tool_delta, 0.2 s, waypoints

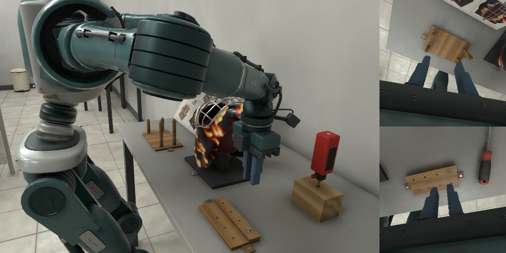R 148 335 571, 1 100 0, 41 -1 -91, 17. L -98 218 1177, 1 100 0, 59 0 -81, 46. Base. Camera 489, 1 35 94, 100 -2 0

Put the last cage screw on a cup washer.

R495514549500500501500 L500500500 B500500500
